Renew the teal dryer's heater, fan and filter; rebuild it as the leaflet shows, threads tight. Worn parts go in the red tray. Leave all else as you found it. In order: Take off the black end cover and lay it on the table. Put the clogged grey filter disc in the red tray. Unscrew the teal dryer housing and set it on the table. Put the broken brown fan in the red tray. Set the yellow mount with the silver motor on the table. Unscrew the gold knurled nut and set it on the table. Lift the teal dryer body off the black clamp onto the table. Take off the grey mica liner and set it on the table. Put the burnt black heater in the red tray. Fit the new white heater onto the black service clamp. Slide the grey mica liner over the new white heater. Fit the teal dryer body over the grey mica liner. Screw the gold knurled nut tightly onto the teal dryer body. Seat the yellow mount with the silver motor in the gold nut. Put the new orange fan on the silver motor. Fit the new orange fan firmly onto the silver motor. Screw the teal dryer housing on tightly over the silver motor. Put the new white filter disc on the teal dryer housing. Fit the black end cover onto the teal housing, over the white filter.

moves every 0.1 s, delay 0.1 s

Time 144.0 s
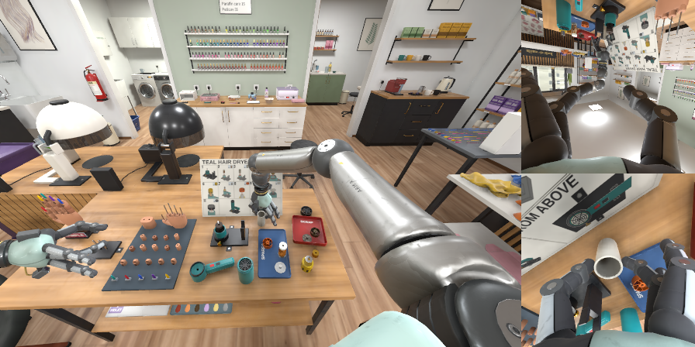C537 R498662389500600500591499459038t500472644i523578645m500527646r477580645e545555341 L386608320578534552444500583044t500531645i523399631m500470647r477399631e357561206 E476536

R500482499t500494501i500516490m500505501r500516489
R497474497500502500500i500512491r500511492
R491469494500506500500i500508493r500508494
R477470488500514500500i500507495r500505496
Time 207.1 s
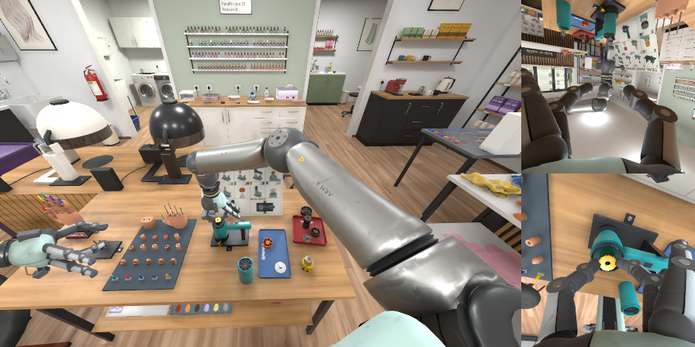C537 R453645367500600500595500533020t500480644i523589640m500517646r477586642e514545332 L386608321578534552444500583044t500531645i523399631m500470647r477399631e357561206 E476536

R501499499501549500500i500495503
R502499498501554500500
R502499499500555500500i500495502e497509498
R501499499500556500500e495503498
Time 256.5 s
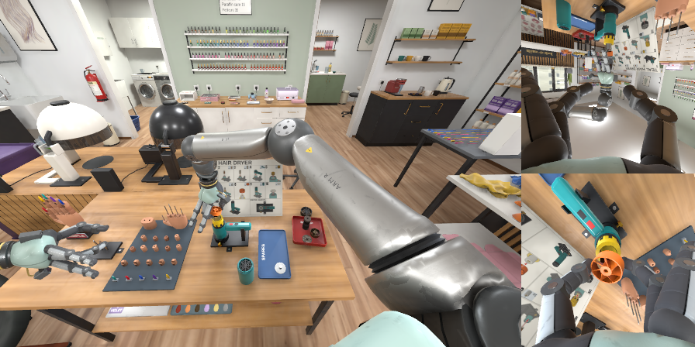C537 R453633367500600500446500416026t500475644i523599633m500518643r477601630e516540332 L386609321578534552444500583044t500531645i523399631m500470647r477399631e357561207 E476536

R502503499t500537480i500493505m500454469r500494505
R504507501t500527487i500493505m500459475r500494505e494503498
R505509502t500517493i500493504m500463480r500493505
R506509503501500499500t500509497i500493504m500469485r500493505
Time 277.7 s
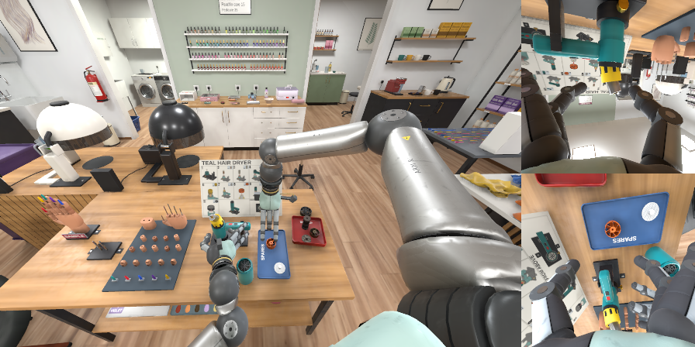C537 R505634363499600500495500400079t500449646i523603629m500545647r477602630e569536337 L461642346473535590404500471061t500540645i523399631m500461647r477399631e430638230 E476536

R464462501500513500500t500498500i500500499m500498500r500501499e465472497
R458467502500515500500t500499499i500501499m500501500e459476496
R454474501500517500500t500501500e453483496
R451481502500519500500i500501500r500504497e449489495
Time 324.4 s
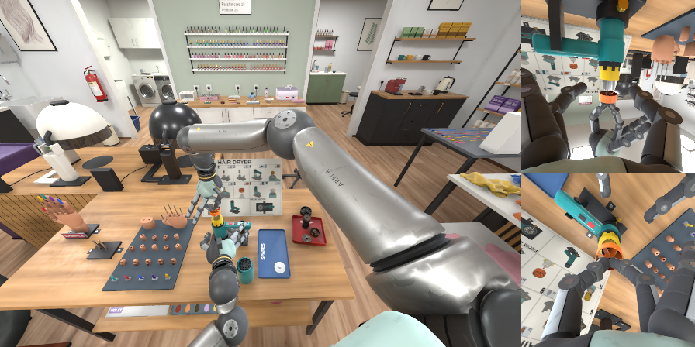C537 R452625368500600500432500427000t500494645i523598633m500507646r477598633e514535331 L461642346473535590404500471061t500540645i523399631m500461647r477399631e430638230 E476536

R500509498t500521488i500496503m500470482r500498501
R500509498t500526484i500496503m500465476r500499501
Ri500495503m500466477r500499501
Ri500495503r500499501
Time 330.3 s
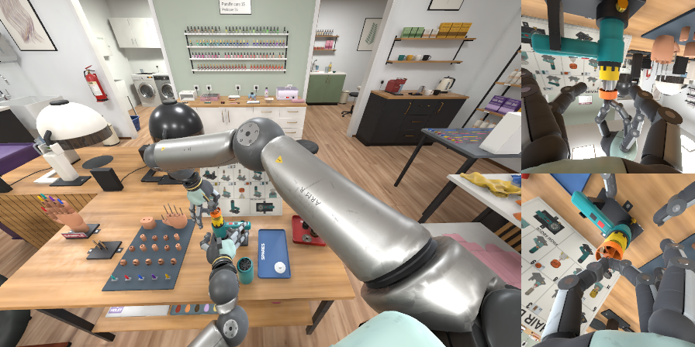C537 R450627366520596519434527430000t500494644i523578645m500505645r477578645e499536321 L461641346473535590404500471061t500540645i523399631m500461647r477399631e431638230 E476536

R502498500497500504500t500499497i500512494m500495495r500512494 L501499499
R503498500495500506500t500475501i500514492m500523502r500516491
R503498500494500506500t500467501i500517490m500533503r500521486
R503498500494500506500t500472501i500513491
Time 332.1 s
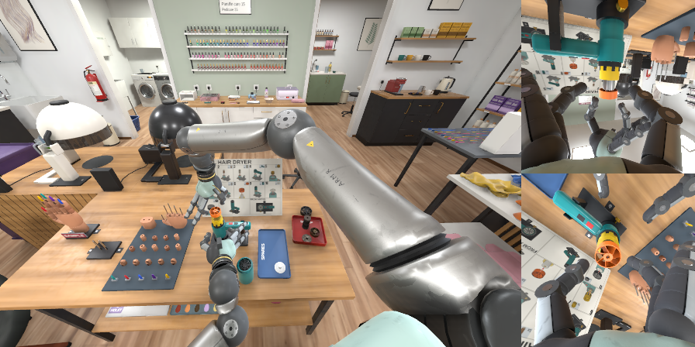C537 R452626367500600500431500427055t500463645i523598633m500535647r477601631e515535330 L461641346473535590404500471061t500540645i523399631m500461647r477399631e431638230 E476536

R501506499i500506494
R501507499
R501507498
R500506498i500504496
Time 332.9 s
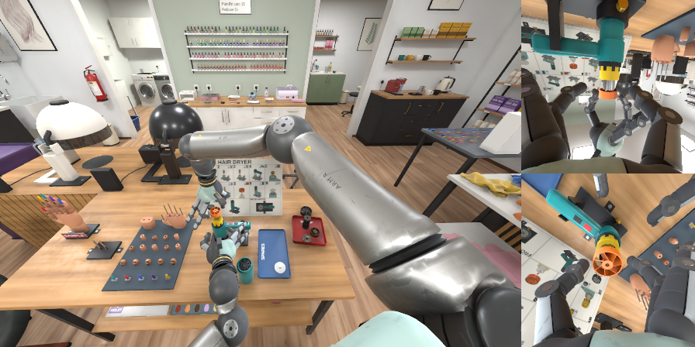C537 R452631367500600500431500428055t500463645i523599633m500535647r477601631e514538331 L461641346473535590404500471061t500540645i523399631m500461647r477399631e431638230 E476536

Ri500504496
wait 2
Rt500502500m500498500r500502498
Rt500505500m500494500
Rt500508500m500491500
Rt500511500m500493500r500502498
Rt500505500m500494500
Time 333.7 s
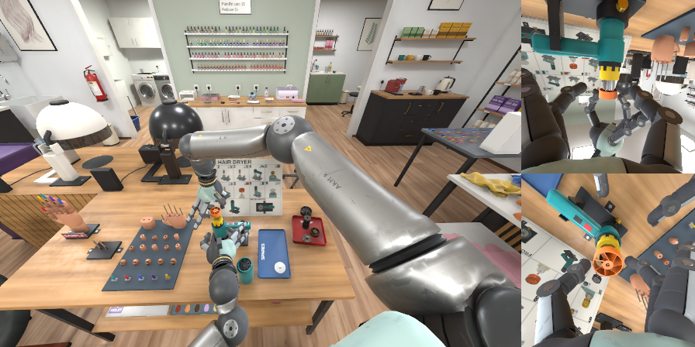C537 R452631367500600500431500428047t500466645i523598633m500531647r477601631e514538331 L461641346473535590404500471061t500540645i523399631m500461647r477399631e431638230 E476536

Rt500505500m500495500
Rt500504499i500504497m500490498r500502498
Rt500515495i500501499m500476491r500499500
Rt500524491i500498502m500463483r500496503
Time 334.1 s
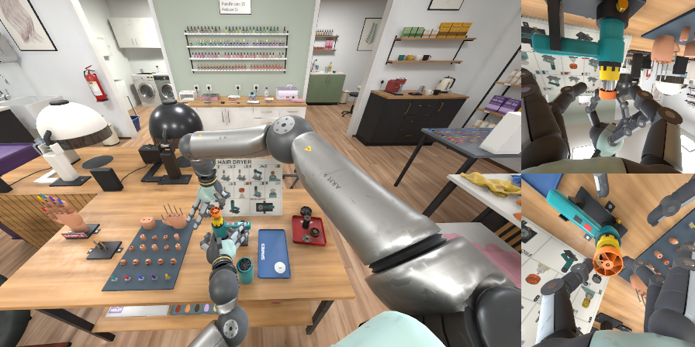C537 R452631367500600500431500428038t500471645i523599632m500526647r477600632e514538331 L461641346473535590404500471061t500540645i523399631m500461647r477399631e431638230 E476536

Rt500527490i500494505m500462481r500494504
Rt500527490i500494505m500461481r500495504
Ri500494505r500497502
Ri500494504
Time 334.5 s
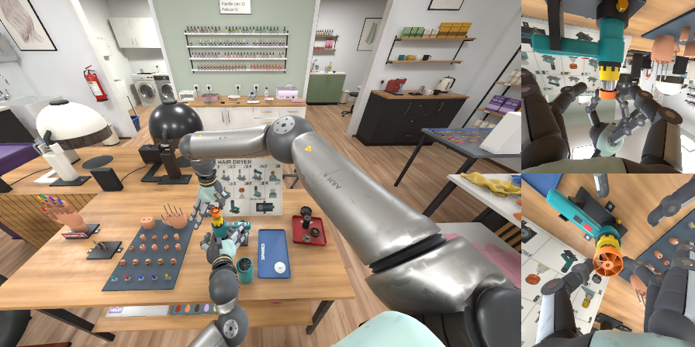C537 R452631367500600500431500428036t500472644i523594636m500525646r477590639e514538331 L461641346473535590404500471061t500540645i523399631m500461647r477399631e431638230 E476536

R500498498r500499500
R500497499i500497502r500497502
R500496499i500496503r500495503
R501496499
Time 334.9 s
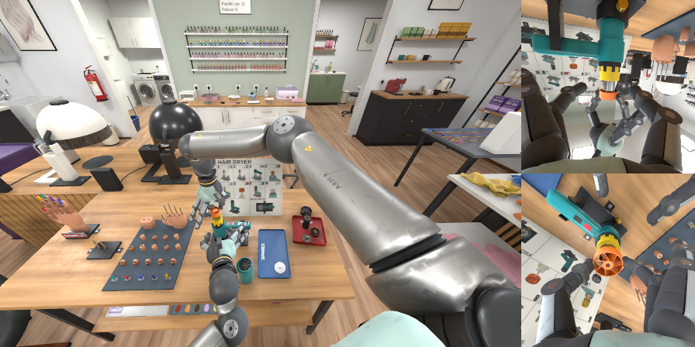C537 R452630367500600500431500428036t500472644i523589640m500525646r477588640e514538331 L461641346473535590404500471061t500540645i523399631m500461647r477399631e431638230 E476536

Ri500498501r500498501
Ri500501499r500498501
hold
hold
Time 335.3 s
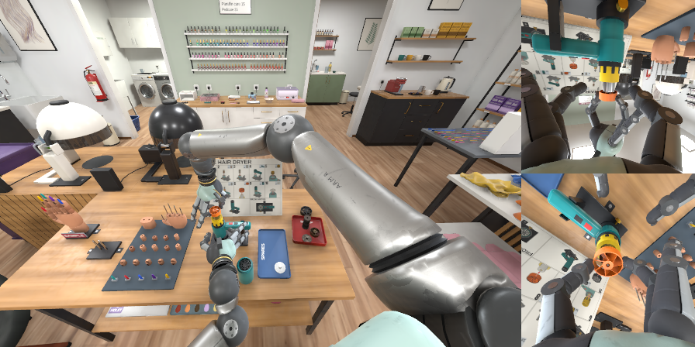C537 R452630367500600500431500427036t500472644i523584643m500525646r477584643e514537331 L461641346473535590404500471061t500540645i523399631m500461647r477399631e431638230 E476536

R501501498r500498501
R501502498
R501503499
R500503499
Rr500498501
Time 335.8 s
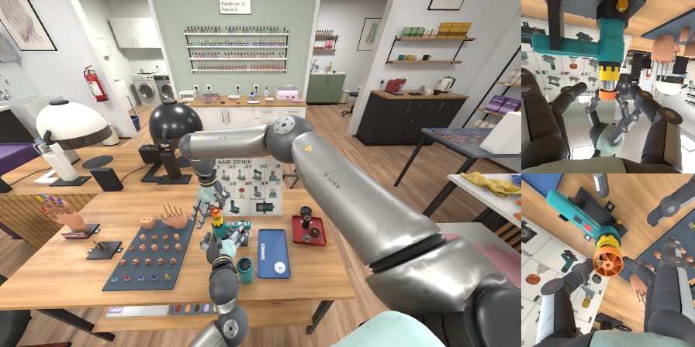C537 R452631367500600500431500428036t500472644i523584643m500525646r477583643e515538331 L461641346473535590404500471061t500540645i523399631m500461647r477399631e431638230 E476536

hold
hold
R501501499500499500500t500514496i500502499m500479493r500500499 L503499490
R501500499t500499500i500501500m500499500r500501499 L505498479500501500500e505506482
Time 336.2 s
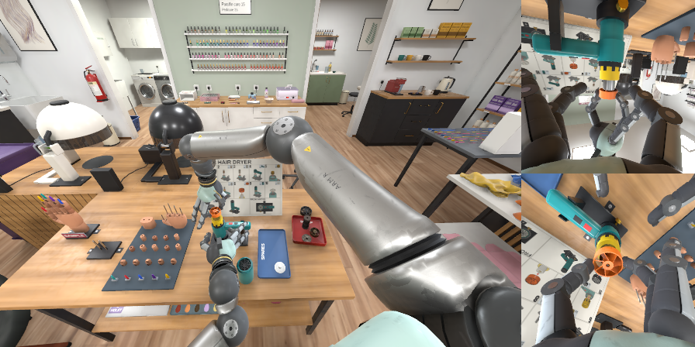C537 R452631367500600500431500427036t500472644i523584643m500525646r477581644e514538331 L461641346473535590404500471061t500540645i523399631m500461647r477399631e431638230 E476536

Rm500501500 L501495468500507500500e488506465
Rt500499500r500501500 L492492463500514500500
Rt500499500i500499500 L483489468501518500500
Rt500499500i500501500m500500499r500501500 L476489477501520500500
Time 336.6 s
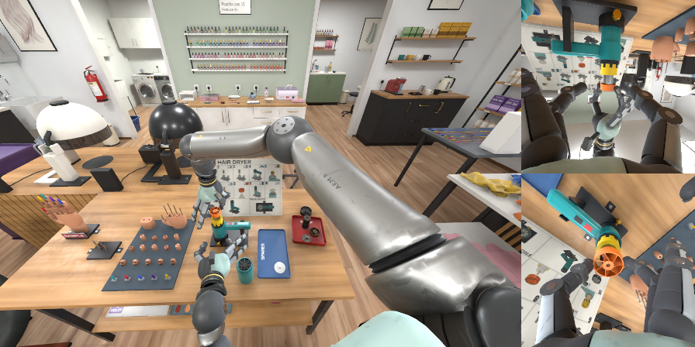C537 R452631367500600500432500427040t500471645i523584643m500528647r477582643e514538331 L460639333486535593401500485061t500540645i523399631m500461647r477399631e423639217 E476536

Rt500495500i500503498m500505500r500505498 L472489487500521500500
R501499499t500490500i500511493m500510500r500512492 L471489493500522500500
R501493499t500487500i500514490m500512500r500514490 L471489499500522500500
R502485499500499500500t500488500i500513490m500511500r500510492 L470489503499522500500
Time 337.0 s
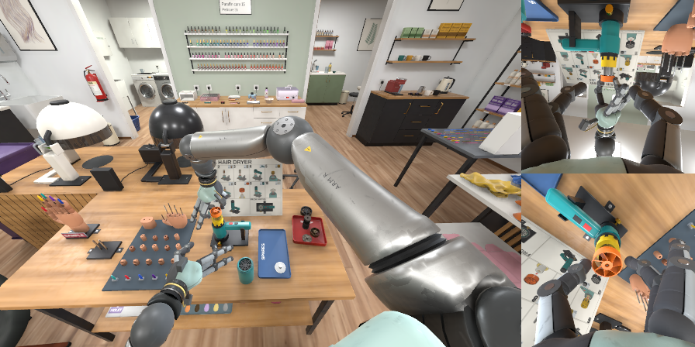C537 R452631367500600500432500427052t500465645i523590639m500534647r477590639e515538331 L449634328514533593401500515061t500540645i523399631m500461647r477399631e387621206 E476536

R507482498500496500500t500490500i500508493m500509500r500510492 L469488508498522500500
R513485495499492500500t500494500i500507494m500506500r500507495 L470486511498522500500
R524493491499482500500i500507494 L471484514499522500500
R534502487500473500500i500504496r500504497e535487509 L472482516499522500500
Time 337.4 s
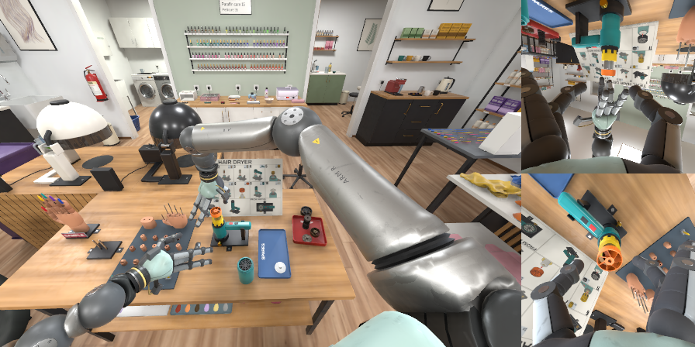C537 R455625366500600500439500421072t500454645i523599633m500544646r477597634e518534332 L437629331543534584411500546061t500540645i523399631m500461647r477399631e369598205 E476536

R540509480500465500500i500502498r500505496e540486508 L470480515500522500500
R541513473499459500500i500501499e540488506 L467477512500522500500
R538516467499457500500e535492504 L462477503500519500500
R532517464499457500500e526494502 L460478494500514499500
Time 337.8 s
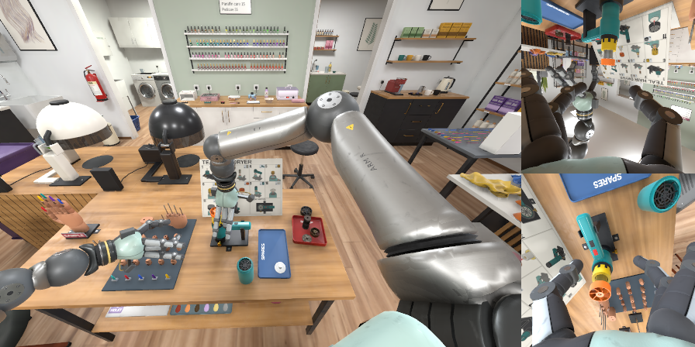C537 R472629356500600501490501400074t500454645i523602629m500545646r477602630e535528335 L423621336567535565430500572061t500540645i523399631m500461647r477399631e363588212 E476536

R526519460499458500500 L458480488500510500500
R520520457499459500500 L458482484500508500500
R514521457499462500500 L459485482500506500500
R510521458500465500500 L459486481500504500500
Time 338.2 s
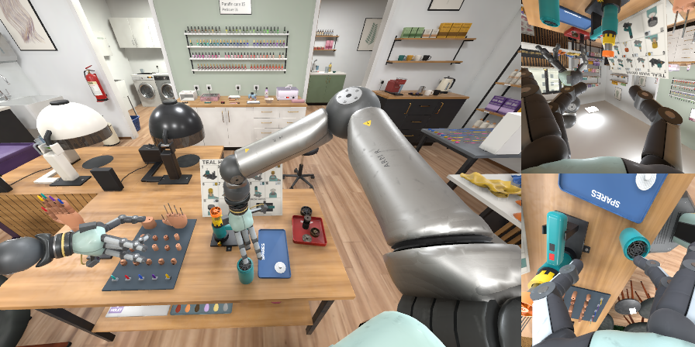C537 R482638339500600500550500414074t500453645i523603629m500545646r477603629e545526336 L405613331576534555442500581061t500540645i523399631m500461647r477399631e361579213 E476536

R506520466500473500500 L464488481500502500500
R503517476499482500500 L471490483500502500500
R501511486499490500500 L479492486
L485493489
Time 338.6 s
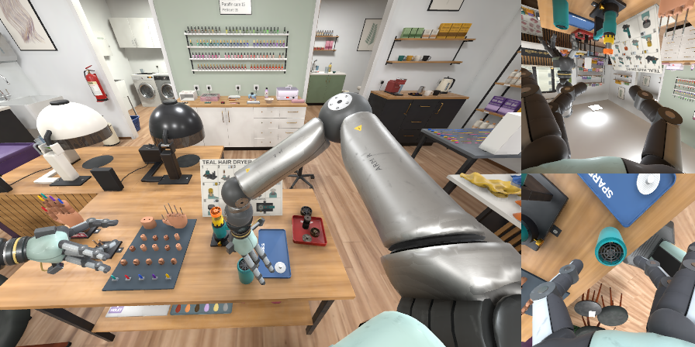C537 R484647327500600500578500437074t500453645i523603629m500545646r477603629e542529337 L390609323578534552444500583061t500540645i523399631m500461647r477399631e359573210 E476536

L493497493
L499498497
hold
hold
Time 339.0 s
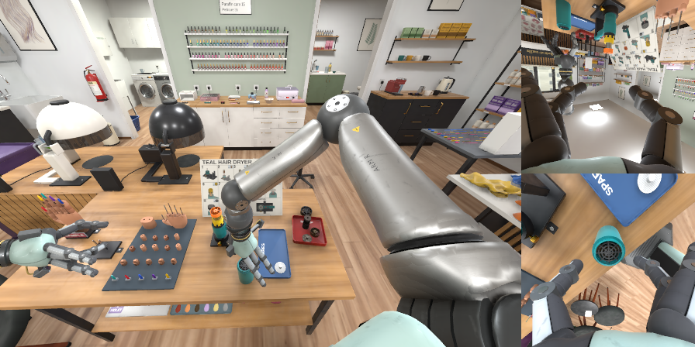C537 R484647326500600500579500438074t500453645i523603629m500545646r477603629e541529337 L386608321578534552445500583061t500540645i523399631m500461647r477399631e359571209 E476536

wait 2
R502499500
L503499500
hold
R501500500
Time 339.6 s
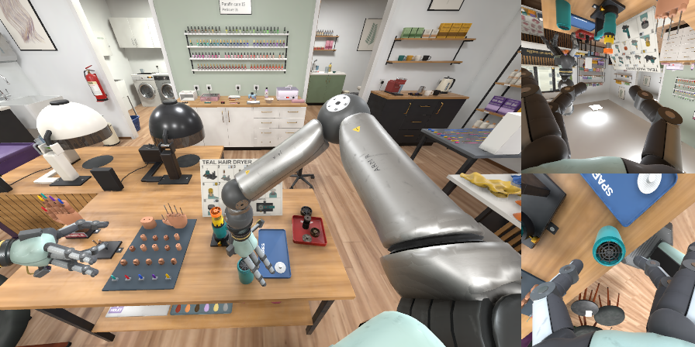C537 R484647326500600500578500438074t500453645i523603629m500545646r477603629e542529337 L387608321578534552445500583061t500540645i523399631m500461647r477399631e359571209 E476536

L502499499
hold
R502501499
R502506499
R503511498
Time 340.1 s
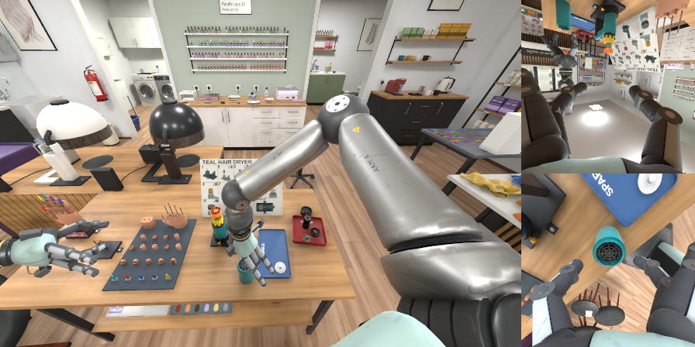C537 R484647326500600500578500438074t500453645i523603629m500545646r477603629e542529337 L387608321578534552445500583061t500540645i523399631m500461647r477399631e359571209 E476536

R503513499e502516505
R502514499e501519505
R501514499e502519505
R501513500e501517504
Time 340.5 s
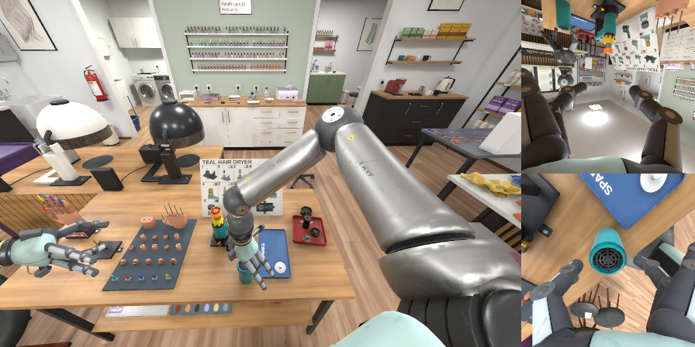C537 R484654326500600500578500438074t500453645i523603629m500545646r477603629e542535338 L387608321578534552445500583061t500540645i523399631m500461647r477399631e359571209 E476536

R502512499e500517503
R501509499e502513503
hold
R502501500
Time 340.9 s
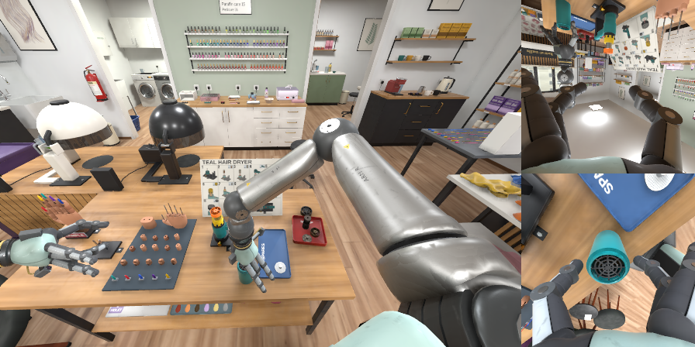C537 R484659326500600500578500438074t500453645i523603629m500545646r477603629e542542340 L387608321578534552445500583061t500540645i523399631m500461647r477399631e359571209 E476536

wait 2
R501499499t500503500m500497500
Rt500506500m500493500
Rt500510500m500490500
Rt500512500m500489500
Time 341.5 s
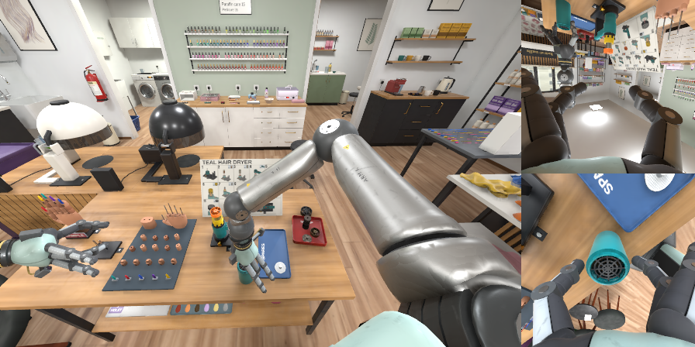C537 R484659326500600500578500438067t500457645i523603629m500541646r477603629e542543340 L387608321578534552445500583061t500540645i523399631m500461647r477399631e359571209 E476536

Rt500509499i500498501m500486498r500499501
Rt500525494i500495504m500463488r500496503
Rt500541484i500494505m500442468r500494505
Rt500548477i500494505m500437457r500494505
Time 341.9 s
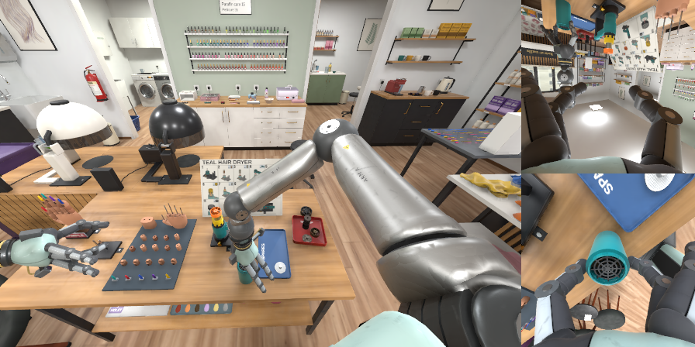C537 R484659326500600500578500438053t500463645i523600631m500533646r477600631e542543340 L387608321578534552445500583061t500540645i523399631m500461647r477399631e359571209 E476536

R501496499t500549477i500494505r500494505
R501486500t500546479i500493505m500439461r500494505
R500475501500498501500t500543481i500493504m500441464r500493505
R498464503500496501500t500542482i500493504m500442466r500494504
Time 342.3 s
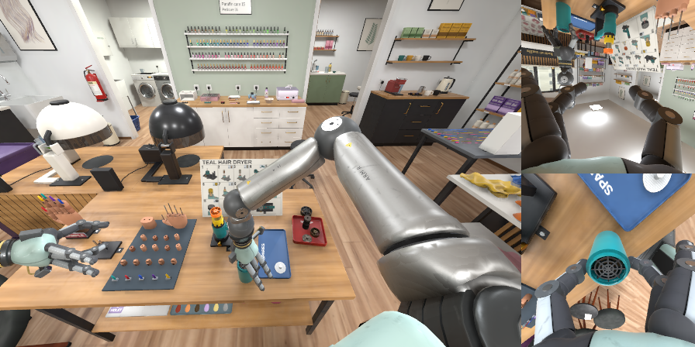C537 R484655326500600500579500438052t500464644i523592637m500533646r477593637e543541340 L387608321578534552445500583061t500540645i523399631m500461647r477399631e359571209 E476536

R496456507500492500500t500541484i500493504m500443468
R492452511500486500500t500540484i500493504m500444469r500496502
R489452516500481500500i500493504r500496502e498467489
R485453520500476500500i500493503r500496502e493468488
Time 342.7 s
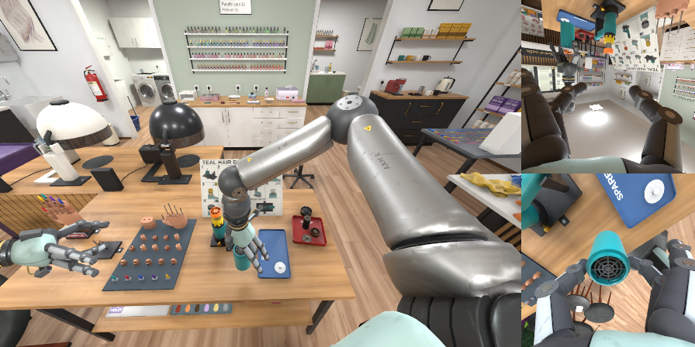C537 R481636330499600500588501452052t500464644i523584642m500534646r477587641e546530337 L387608321578534552445500583061t500540645i523399631m500461647r477399631e358571209 E476536

R483455524500471500500m500444470r500495503e489471487
R481459526500468500500
R479462529500465500500
R477466532500462500500
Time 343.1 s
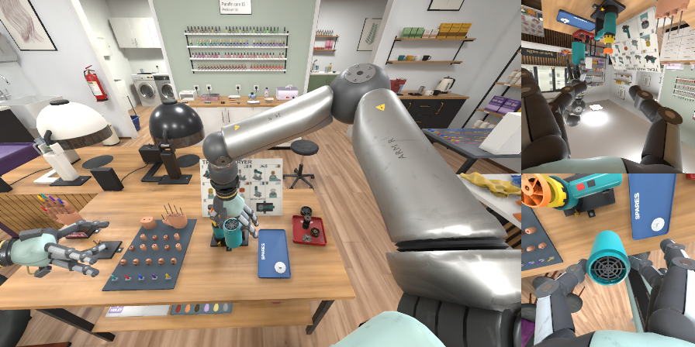C537 R474619339500600500599500488052t500464644i523578645m500534646r477582643e543516332 L387608321578534552445500583061t500540645i523399631m500461647r477399631e359571209 E476536

R475469534500459500500t500539485m500445470
R474474535500456500500
R473479537500454501500
R474489536500456501500e457511491
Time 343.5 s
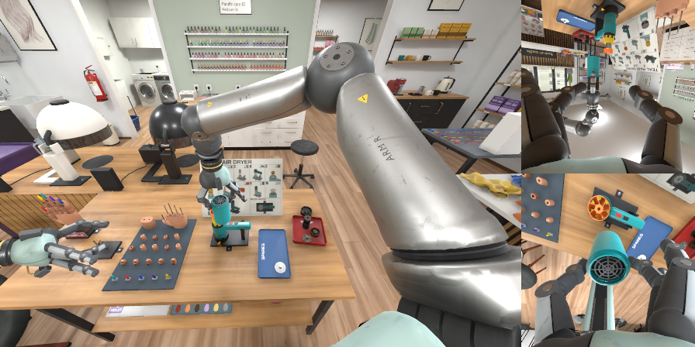C537 R461605356500600500584500554052t500464644i523578645m500534646r477581644e530509325 L387608321578534552445500583061t500540645i523399631m500461647r477399631e359571209 E476536

R478499531500462500500e459520494
R488512519500475500500e472521499
R494515510501486501500e485515501
R500508503501495501500
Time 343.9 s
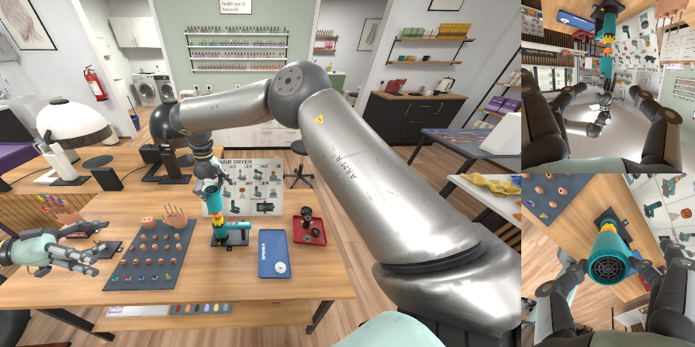C537 R453607367501600499550500587052t500464644i523578645m500534646r477581644e515515322 L387608321578534552445500583061t500540645i523399631m500461647r477399631e359571209 E476536

R502501500
hold
hold
R501504499
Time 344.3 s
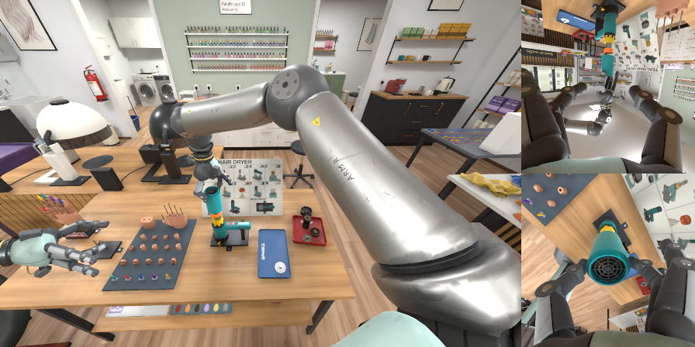C537 R452608367500600500548500588052t500464644i523578645m500534646r477581644e514516322 L387608321578534552445500583061t500540645i523399631m500461647r477399631e359571209 E476536

R501509498
R502511498
R502510499
R502513499
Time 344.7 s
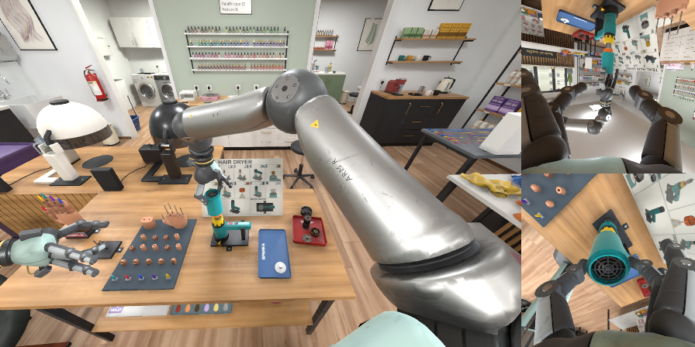C537 R452612367500600500548500588052t500464644i523578645m500534646r477581644e514518323 L387608321578534552445500583061t500540645i523399631m500461647r477399631e359571209 E476536

R502516499
R502519499
R502522499
R502523499
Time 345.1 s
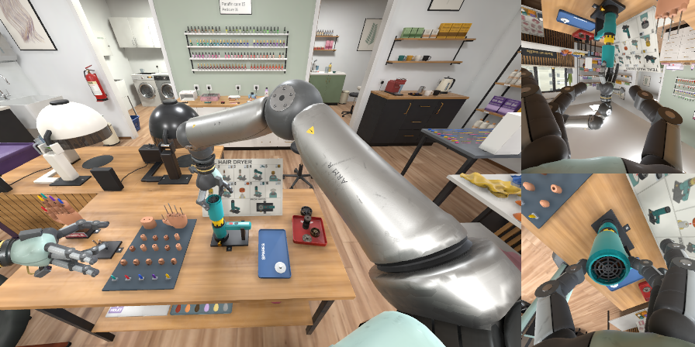C537 R452619367500600500548500588052t500464644i523578645m500534646r477581644e514521325 L387608321578534552445500583061t500540645i523399631m500461647r477399631e359571209 E476536

R502523498
R502520499
R502515499
R501508499
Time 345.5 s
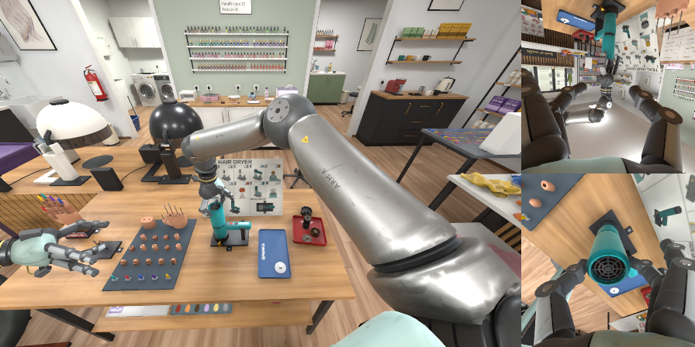C537 R453628367500600500548500588052t500464644i523578645m500534646r477581644e513527327 L387608321578534552445500583061t500540645i523399631m500461647r477399631e359571209 E476536

hold
hold
hold
R502503499499509500500
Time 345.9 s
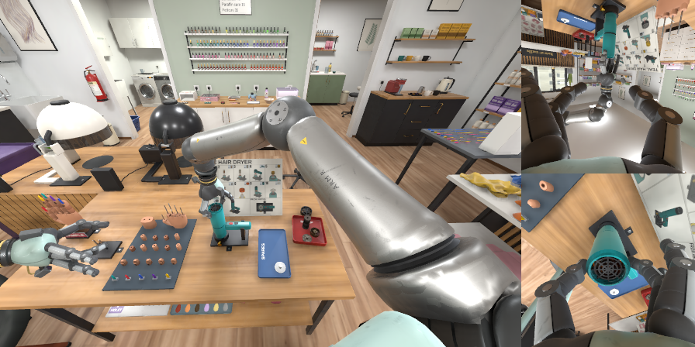C537 R452630368500600500548500588052t500464644i523578645m500534646r477581644e513528328 L387608321578534552445500583061t500540645i523399631m500461647r477399631e359571209 E476536

R502503499500518500500
R502503499500525500500e500517506
R502503499499531500500
R502503499499537500500
